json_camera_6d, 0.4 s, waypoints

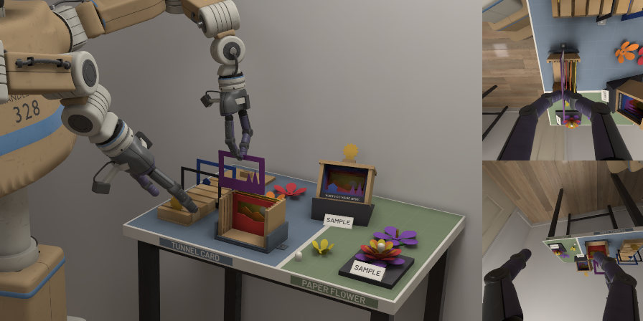R -124 65 1411, 52 63 58, -62 -20 76, 102, tips 0 -60 146, 0 59 147. L -1 -16 1824, 12 97 22, 50 -25 83, 0, tips 0 7 145, 0 -6 146. Base. Camera 807, 3 -94 -34
{"right": {"position": [-0.124, 0.065, 1.411], "rotation": [-0.592, 0.754, -0.285, -0.618, -0.197, 0.761], "gripper": 0.102, "thumb": [0.000, -0.060, 0.146], "index": [0.000, 0.059, 0.147]}, "left": {"position": [-0.001, -0.016, 1.824], "rotation": [-0.857, -0.008, 0.515, 0.500, -0.254, 0.828], "gripper": 0.000, "thumb": [0.000, 0.007, 0.145], "index": [0.000, -0.006, 0.146]}, "base": [0.000, 0.000, 0.000]}

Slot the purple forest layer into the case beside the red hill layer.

{"right": {"position": [-0.124, 0.065, 1.411], "rotation": [-0.592, 0.754, -0.284, -0.618, -0.198, 0.760], "gripper": 0.102, "thumb": [0.000, -0.060, 0.146], "index": [0.000, 0.059, 0.147]}, "left": {"position": [0.023, -0.005, 1.807], "rotation": [-0.854, 0.012, 0.521, 0.500, -0.258, 0.826], "gripper": 0.000, "thumb": [0.000, -0.002, 0.141], "index": [0.000, 0.008, 0.139]}, "base": [0.000, 0.000, 0.000]}
